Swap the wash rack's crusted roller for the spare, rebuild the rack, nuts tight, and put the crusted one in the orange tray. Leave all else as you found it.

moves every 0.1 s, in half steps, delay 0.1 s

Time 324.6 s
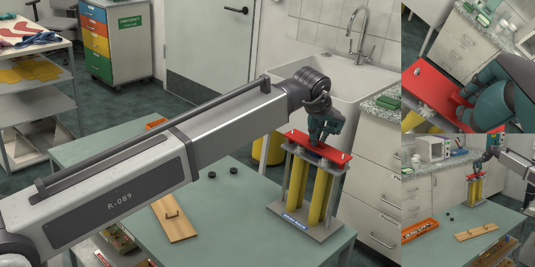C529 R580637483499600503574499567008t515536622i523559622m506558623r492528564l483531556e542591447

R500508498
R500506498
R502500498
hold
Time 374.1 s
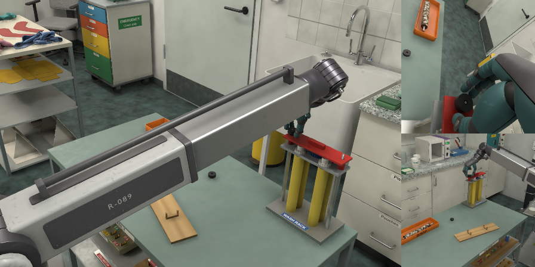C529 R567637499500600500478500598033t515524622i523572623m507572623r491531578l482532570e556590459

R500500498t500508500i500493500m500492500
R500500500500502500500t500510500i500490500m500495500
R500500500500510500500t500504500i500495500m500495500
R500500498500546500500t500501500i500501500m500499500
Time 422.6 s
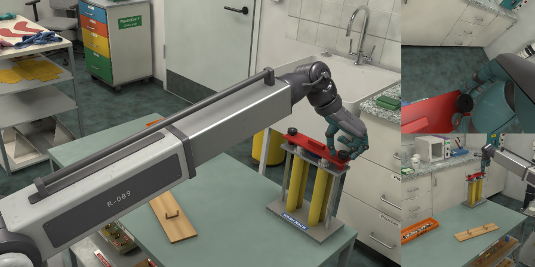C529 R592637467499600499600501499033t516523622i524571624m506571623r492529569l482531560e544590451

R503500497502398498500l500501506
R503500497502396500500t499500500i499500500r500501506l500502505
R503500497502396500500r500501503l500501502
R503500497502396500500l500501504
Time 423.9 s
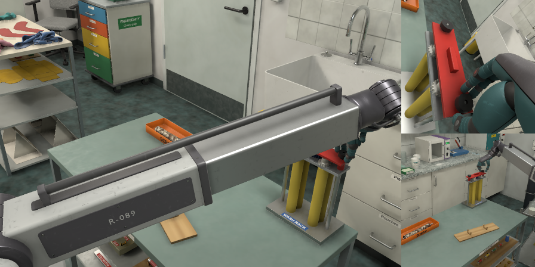C529 R592636467500600501498499600033t515524622i523571623m506571623r491532578l482532570e574590430

R502502500t500502500i500497500m500498500
R502502502t500506500i500494500m500495500
Rt500509500i500494500m500492500
R500500500500508500500t500505500i500494500m500495500
R500500498500544500500t500499499i500494499m500495500
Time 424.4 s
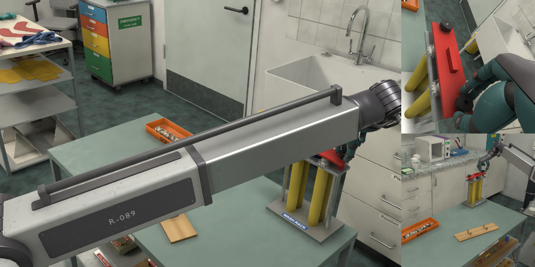C529 R593637467500600501499499600023t515528623i523566623m506565623r491532578l482532570e574590430

R502500500500582502500t501504499i500498500m500499500
R500500500500600500500t502511497i500496499m500496498r500499497l500500499
R500498498500604498500t503517495i499495499m500494497r500499496l501499496
R500498498502604498500t503518494i499493498m500493497
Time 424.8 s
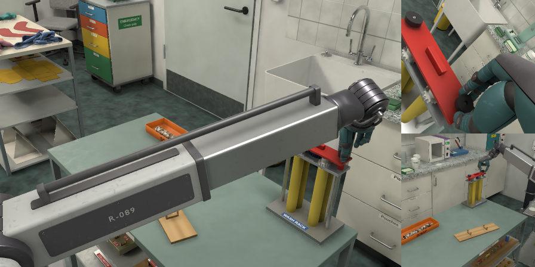C529 R593637467499600500554501584021t514528622i524564623m506565623r491531577l482532569e557590433

R502498500502604498500m500492497r500499496l502499496
R502498500500602500500t503516495i499492498r500499496l502500496
R502498500500602500500m499492497r500499496
R502498500498604500500r500499496l501499496
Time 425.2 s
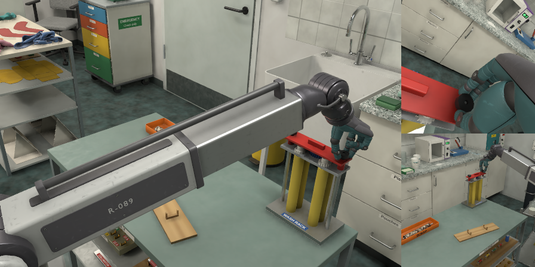C529 R592637467499600501597501524020t514529622i524564623m507565623r492530573l484531564e546591446

R502498500498606500500r500499496l500499496
R502498500498606500500
R502500498498604500500r500499496l500500497
R502500498500604500500r500499496
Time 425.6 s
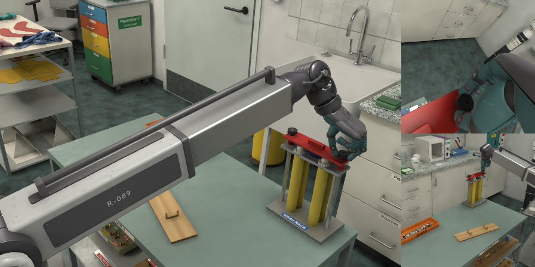C529 R592637467499600501586501449020t514529622i524564623m506564623r492529569l483530559e548590465

R502498498500596500500
R502498498498562502500r500500496l500501499
R502498498498524502500
hold
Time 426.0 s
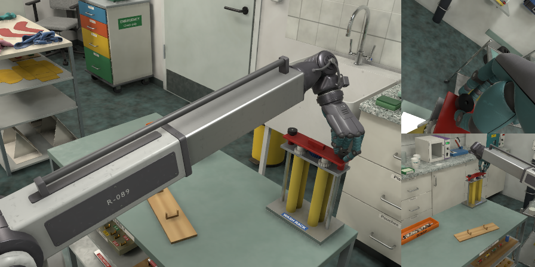C529 R593637467500600501547500412020t514529622i524563623m506564623r492528565l483531557e557590475

Rt504514496i498494499r500501498
Rt504511497i498495499m500494498
hold
hold
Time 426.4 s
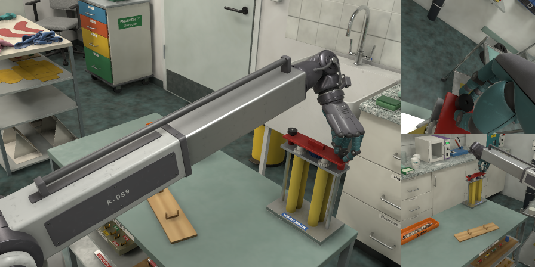C529 R592637467500600500546500411020t515529622i523564623m506564623r492529564l483531556e557590475

hold
hold
hold
hold
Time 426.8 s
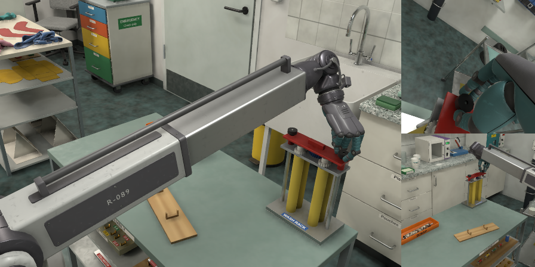C529 R592637467500600500546500411020t515529622i523564623m506564623r492529564l483531556e557590475

hold
hold
hold
hold
hold
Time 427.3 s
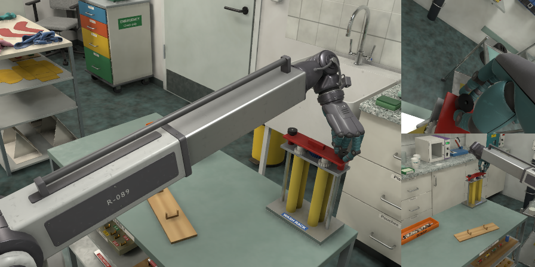C529 R592637467500600500546500411021t515528622i524564623m506565623r492529564l483531556e557590475

Rt501507498i500497499m500497499
Rt500501500i500499500m500499500r500500499
R502498498500498500500t500499500i500501500m500501500r500500499
R502498498500490500500r499500500
R500498498500456500500t501499500i500501500m500501500r499500500
R500498498500420500500i500501500m500501500r500500499
R498498498500402500500t500496500i500504500m500504500r501500500
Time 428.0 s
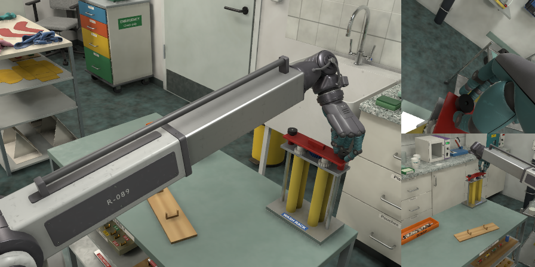C529 R593637467500600500565501424024t515527622i523566623m506566623r492529565l483531557e551590469

R498500498500398498500i500505500m500506500r500500504l500501504
R500500498500396498500m500504500r500499506l500500508
R501500496500396498500r499501509l500500510
R500500498500396498500i500501500l500500505
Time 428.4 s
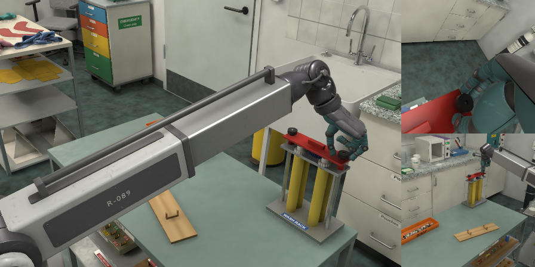C529 R592637467499600499599501489033t515523622i524571623m506571623r492528569l483531562e545590451

R501500496502396498500l500500505
R503500497502396498500r500501503l500500504
R503500497502396500500t500501500r500501503
R503500497502396500500l500501502
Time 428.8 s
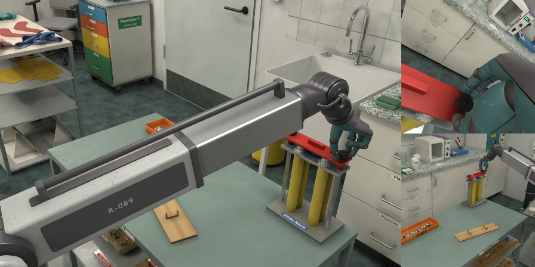C529 R592637467500600499579500561033t515523622i524571623m506571623r492530576l482531568e553590435

R504500499502398500500l500501502
R502502498502398500500
R502502498502402502500r500501500
R502500498502436502500
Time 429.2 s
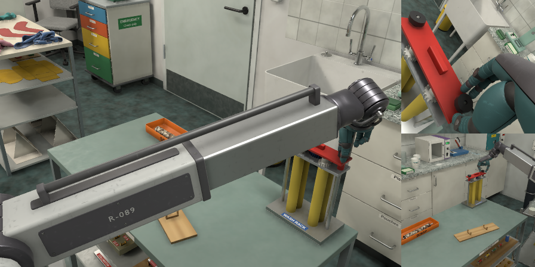C529 R592637467501600500517500599032t515524622i524571623m506571623r492531578l482532570e571590430

hold
hold
hold
hold
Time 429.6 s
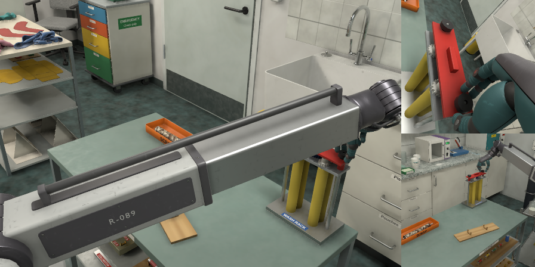C529 R593637467500600501498499600032t515524622i524571623m506571623r492532578l482532570e574590430

hold
Rt500503500i500497500m500498500
R502500500t500506500i500494500m500494500
R502502500500502500500i500492500m500491500
R500500500500510500500t500506500m500494500
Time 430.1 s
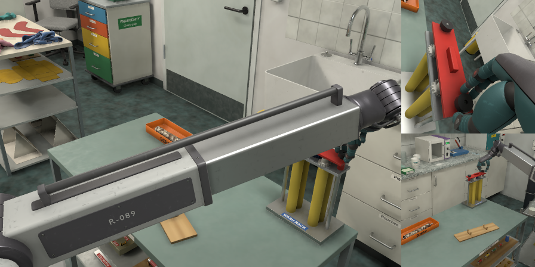C529 R593637467500600501498499600025t515527622i524567623m506568623r492532578l482532570e574590430

R500500500500544500500t500500499i500496500m500494500
R500500500500580500500t501506498m500498499r500499499
R498500498500598500500t502513496i499494499m500496498r500499496l501500497
R500500498502602500500t503518494i499493498m500494496l502499496
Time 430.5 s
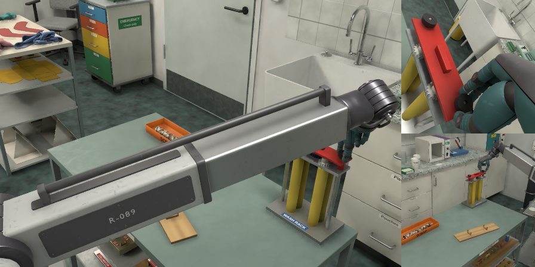C529 R593637467499600500537500593021t514528622i524564623m506563623r492531578l482532570e561590431

R500498500502604498500t504517495r500499496
R500498500500604498500t504517495i499491498m500492497r500499496l502499496
R500498500500604500500r500499496l501499496
R502498502500602500500t504516495i498490498r500499496l501499496
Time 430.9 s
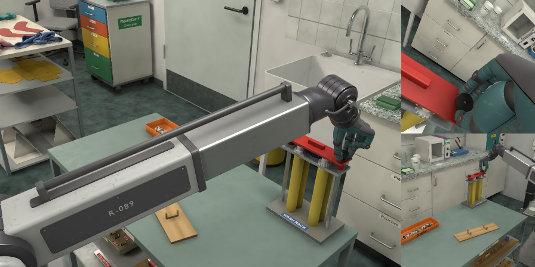C529 R593637467499600501591501541019t514530622i524564623m506564623r492530573l483531565e547591442

R502498502498604500500r500499496l501499496
R502500500498604500500t505517494r500499496
R502500500498604500500
R502500500498604500500r500499496l500501499
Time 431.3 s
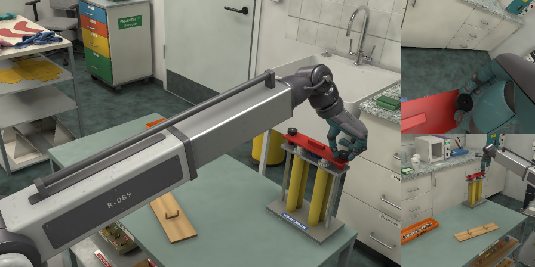C529 R592637466499600501594501467019t514529622i524564623m506563623r492529569l484529560e546590460

R504500501500604500500
R504500501500596500500r500500496l500501499
R504500501498562502500
R504498499498524502500r499500497l500501499
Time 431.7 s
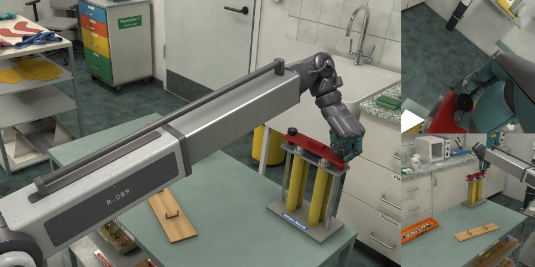C529 R592637467501600501550501414019t514529622i524564623m506563623r492528566l483530558e556590474

hold
hold
hold
hold
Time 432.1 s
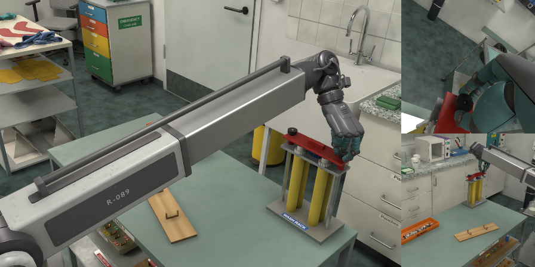C529 R592637467500600500546500411019t514529622i524564623m506563623r492528565l483531557e557590475

hold
hold
Rt506517494r500501498
hold
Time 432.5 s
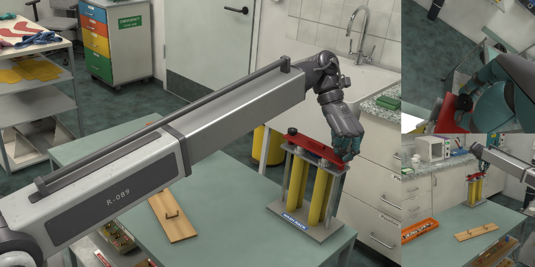C529 R592637467500600500546500411019t514529622i524564623m506563623r492528565l483531557e557590475

hold
hold
hold
hold
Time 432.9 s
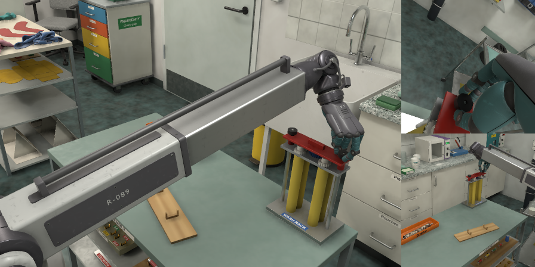C529 R592637467500600500546500411019t515529622i524564623m506563623r492529564l483531556e557590475

hold
hold
R504498499t503509498i499495499m500497499r500500499
R504498501t499500500i500499500m500501500r500499500l500500501
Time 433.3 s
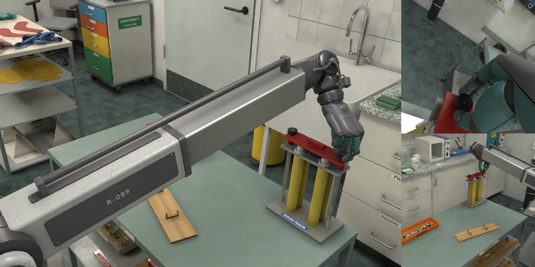C529 R592637467500600500546500411019t515529622i524564623m506563623r492529564l483531556e557590475

Rt500499500i500501500r499500500l499500500
R504498499500492500500r500500499l501500500
R502498498500456500500t501499500i500501500m500501500r500501500l501500500
R500498498500418500500l501500500
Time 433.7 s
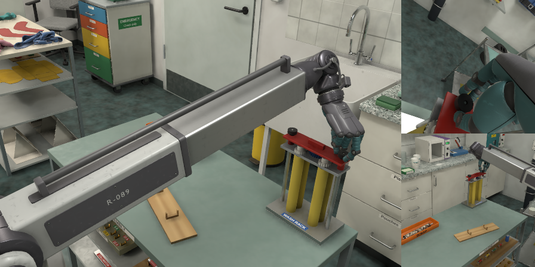C529 R593637467500600500552500414023t514527623i524566623m506565623r492529564l482531556e554590472

R500498498500400500500t501495500i500505500m500505500l500500501
R500500498500398498500i500507499m500508499r500500506l500499505
R500500498500396498500t500497499i500505499r500501507l500500509
R500500498500396498500i500502499m500503499l500500508
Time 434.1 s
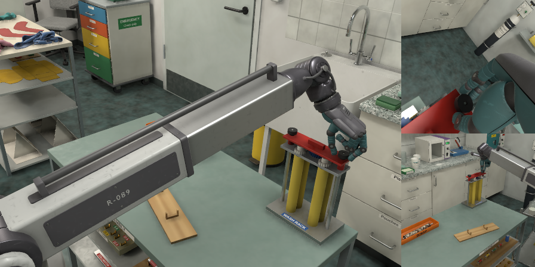C529 R592637467499600500595501470033t515523623i524571623m506571623r492529568l482530559e545590455

R500500498502396498500m500499500l500501508
R501500496502396498500r499501503
R503500497502398498500r499501503l500502505
R505500497502398500500r499501503l500501502
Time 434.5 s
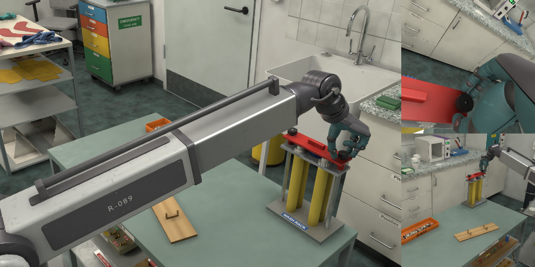C529 R592637467500600499585500553033t515523622i524572623m506571622r492531575l482531568e549591438

R505500497502398500500r500500502l500501502
R503500497502396500500r500500502l501501502
R502502498500396502500
R502502500500402502500
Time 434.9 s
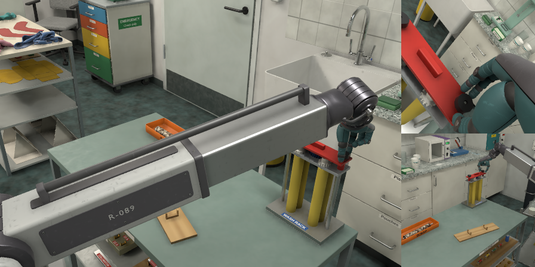C529 R592637467501600500534500594033t515523622i524572623m506571622r491531577l482532570e566590430

R504500499502438502500
hold
R500500498502496502500
hold
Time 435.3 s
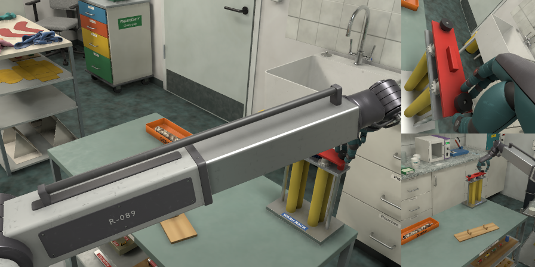C529 R593637467501600500498500600033t515523622i524572623m506571622r491532578l482532570e574590430

hold
hold
R500500500t500501500m500499500
Rt500504500i500497500m500496500
R502500500500502500500t500508500i500493500m500492500
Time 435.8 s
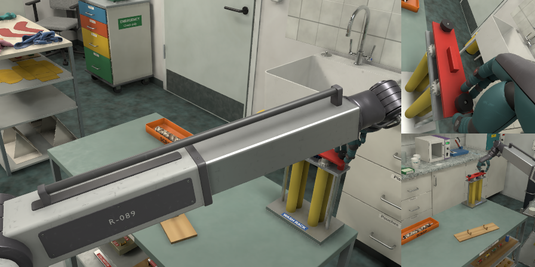C529 R593637467500600501498499600029t515526622i524570623m506569623r491532578l482532570e574590430

R502500500500510500500t500510500i500490500m500490500
R500500500500544500500t500505500i500491499m500496500
R500500498500580500500t500500499i500501500m500500499
R500500498500598500500t502507498i499499500m500498499r500499498l501500499
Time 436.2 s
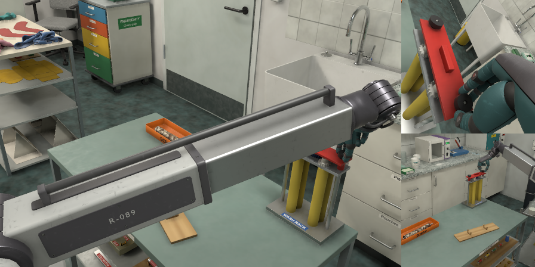C529 R593637467500600500528500596022t514528622i525565623m506565623r491532578l482532570e566590430

R500500498502604500500t503512496i498496499m500495498r500499496l501499496
R500498500502606500500t503515495i498493498m500493497l502499496
R500498502500604498500r500499496l502499496
R500498502500604498500t503515495i499492498m499492497r500499496l502500496
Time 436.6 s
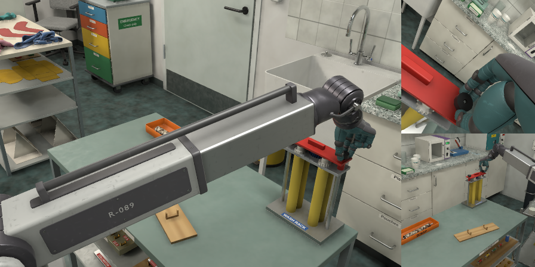C529 R593637467499600501587501550019t514530621i523565623m506563622r492531575l483531566e550591438

R500498502500604498500t504515495m499493498r500499496l501499496
R502498502500604500500r500499496l501499496
R502498502498604500500r500499496l501499496
R502498500498604500500
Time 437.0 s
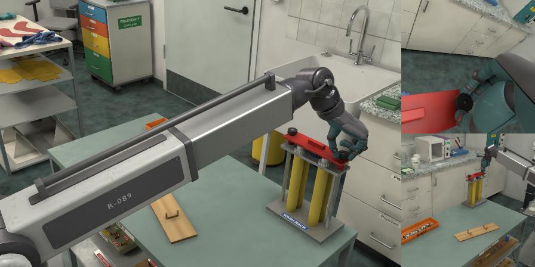C529 R592637466499600501597501476019t514530621i523565623m506563622r492529570l484530561e545591455

R504500501498604500500r500499496l500500498
R504500501500604502500
R504498501500596502500r500500496l500501499
R504498499498562502500
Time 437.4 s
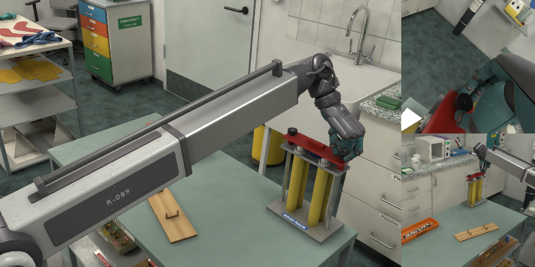C529 R592637467500600501555501417019t514530621i523565623m505563622r492528567l483530558e554590472

R504498499498524500500
Rr500500497l500500499
hold
hold
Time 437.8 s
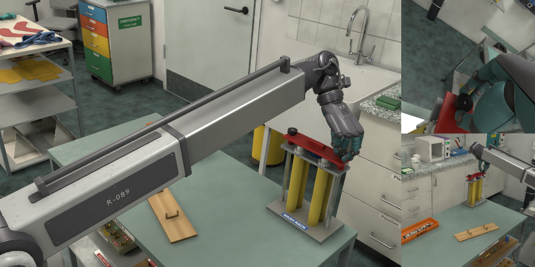C529 R592637467501600501546500411019t514530621i523565623m505563622r492529565l483531557e557590475

hold
hold
hold
hold
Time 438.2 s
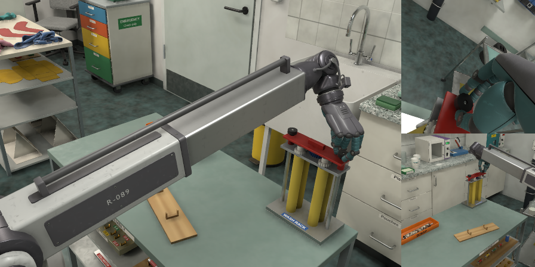C529 R592637467500600500546500411019t514530621i523565623m505563622r492529564l483531556e557590475

Rt505516495r500500498
hold
hold
hold
hold
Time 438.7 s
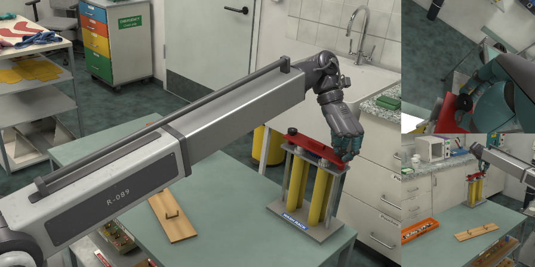C529 R592637467500600500546500411019t514530622i523565623m505563622r492529564l483531556e557590475

hold
hold
R504498499t503508498i500497499m500497499r500500499
R504498499500498500500t499500500i500499500m500501500r500500501
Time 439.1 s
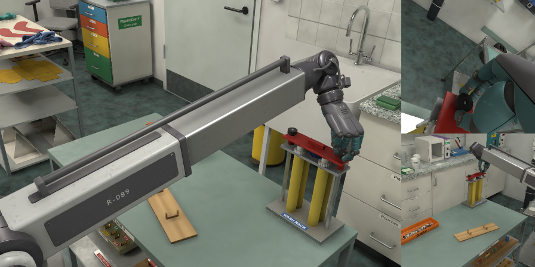C529 R592637467500600500546500411020t514529622i524565623m505563622r492529564l483531556e557590475

Rt500499500i500501500r499500500
R502498498500492500500r500500499
R502498498500456500500t501500500i500501500m500501500r500500499
R502498498500418500500t501499500i500502500m500501500
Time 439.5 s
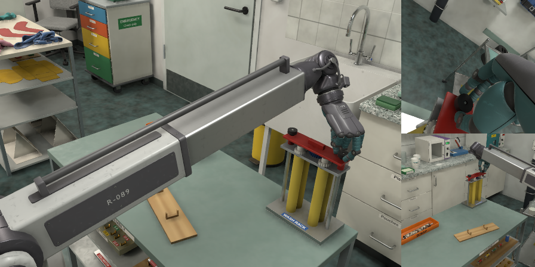C529 R593637467500600500565500424023t514527622i524567623m505565623r492528564l483531556e554590472

R500498498500400500500t501495500i500505500m500505500r500500501l500500501
R500500498500396500500i500505500m500507500r499501505l500501505
R500500498500398498500t501497500m501507500r499501506l500499507
R501500496500398498500i500501500m501503500r499503507l500501507
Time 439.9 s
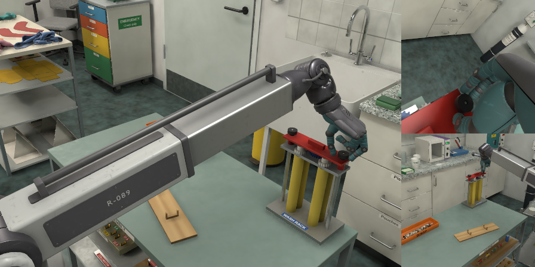C529 R593637467499600500598501479033t514523622i524571623m506571623r492529568l482531560e545590455

R501500496500396498500r500501507
R501500496502396498500r500501507l501500505
R503500497502396498500l500500505
R503500497502396500500r500501503l500501506
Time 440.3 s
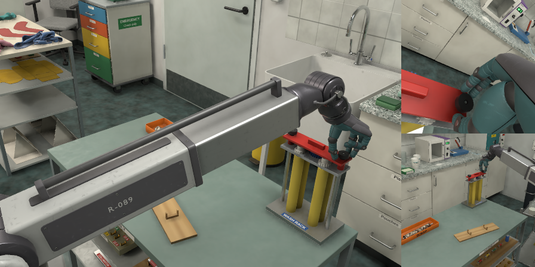C529 R592637467500600499580500561034t515523622i524571623m506572623r492531577l483531568e549591438

R503500497502398500500
R504500499502396500500l500501502
R504500499502396502500l500501501
R502500500502402502500
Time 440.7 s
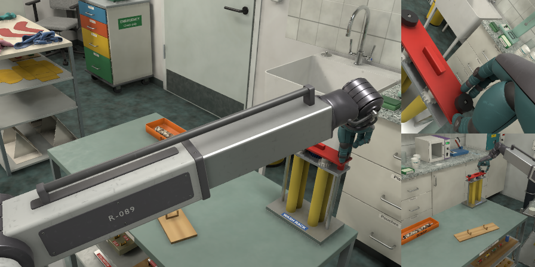C529 R593637467501600500516500599034t515523622i524571623m506572623r492532578l482532570e566590430

R502500498502438502500
hold
hold
hold
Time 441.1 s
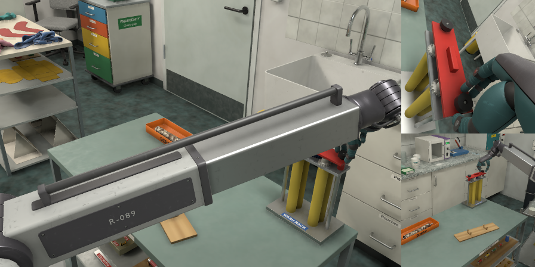C529 R593637467500600500498500600034t515523622i524571623m506572623r492532578l482532570e574590430

R500500498500498500500
hold
R502500500500500500500t500502500m500499500
Rt500505500i500496500m500495500
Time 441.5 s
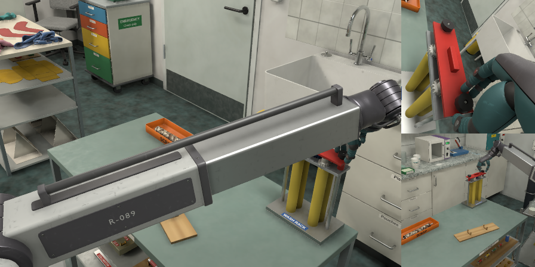C529 R593637467500600500497500600033t515523622i524571623m506572623r492532578l482532570e574590430

R500502500500502500500t500509500i500493500m500492500
Rt500510500i500490500m500490500
R500500500500508500500t500503499i500499500m500499500
R502500500500544500500t501507497i499499499m500498498r500499497l501500498
